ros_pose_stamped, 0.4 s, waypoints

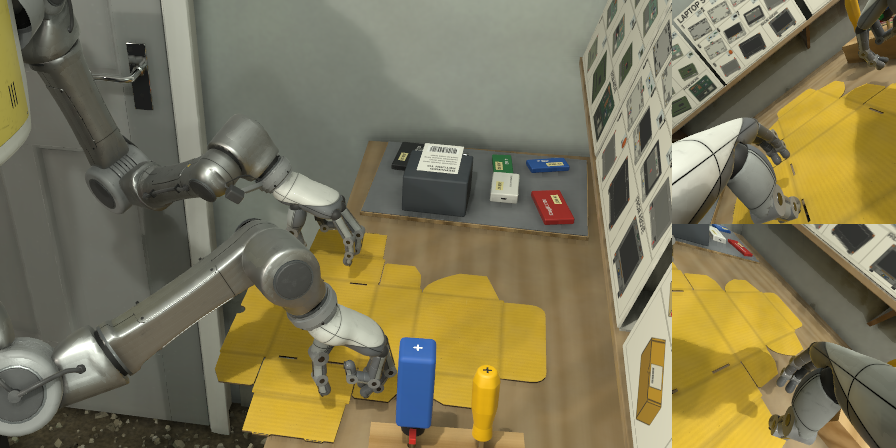R 650 -99 56, -12 -4 -99, 92 36 -13, 39, tips 14 22 134, 26 77 135, 7 77 135, -11 43 71. L 567 196 61, 16 0 -99, -99 0 -16, 54, tips 13 -16 134, 26 -86 135, 7 -86 135, -11 -43 72. Base. Camera 809 -995 880, -16 83 -53, 98 18 -1
right_pose: {position: {x: 0.6500, y: -0.0994, z: 0.0556}, orientation: {x: -0.561, y: -0.825, z: 0.050, w: 0.041}}
right_gripper: {position: 0.0388}
right_thumb: {thumb_x: 0.0140, thumb_y: 0.0224, thumb_z: 0.1338}
right_index: {index_x: 0.0256, index_y: 0.0772, index_z: 0.1354}
right_middle: {middle_x: 0.0067, middle_y: 0.0774, middle_z: 0.1350}
right_ring: {ring_x: -0.0112, ring_y: 0.0432, ring_z: 0.0713}
left_pose: {position: {x: 0.5673, y: 0.1958, z: 0.0609}, orientation: {x: -0.703, y: 0.707, z: -0.056, w: 0.056}}
left_gripper: {position: 0.0541}
left_thumb: {thumb_x: 0.0129, thumb_y: -0.0157, thumb_z: 0.1338}
left_index: {index_x: 0.0257, index_y: -0.0860, index_z: 0.1355}
left_middle: {middle_x: 0.0069, middle_y: -0.0859, middle_z: 0.1351}
left_ring: {ring_x: -0.0108, ring_y: -0.0432, ring_z: 0.0716}
base: {forward: 0.0000, left: 0.0000, turn_left: 0.000}

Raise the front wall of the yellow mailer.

right_pose: {position: {x: 0.6370, y: -0.0472, z: 0.0532}, orientation: {x: -0.424, y: -0.905, z: 0.035, w: 0.029}}
right_gripper: {position: 0.0226}
right_thumb: {thumb_x: 0.0143, thumb_y: 0.0306, thumb_z: 0.1326}
right_index: {index_x: 0.0251, index_y: 0.0733, index_z: 0.1346}
right_middle: {middle_x: 0.0067, middle_y: 0.0737, middle_z: 0.1343}
right_ring: {ring_x: -0.0106, ring_y: 0.0437, ring_z: 0.0701}
left_pose: {position: {x: 0.4797, y: 0.1733, z: 0.0591}, orientation: {x: -0.688, y: 0.693, z: -0.152, w: 0.151}}
left_gripper: {position: 0.0538}
left_thumb: {thumb_x: 0.0132, thumb_y: -0.0156, thumb_z: 0.1338}
left_index: {index_x: 0.0258, index_y: -0.0857, index_z: 0.1351}
left_middle: {middle_x: 0.0069, middle_y: -0.0852, middle_z: 0.1353}
left_ring: {ring_x: -0.0100, ring_y: -0.0432, ring_z: 0.0711}
base: {forward: -0.0001, left: -0.0001, turn_left: 0.000}
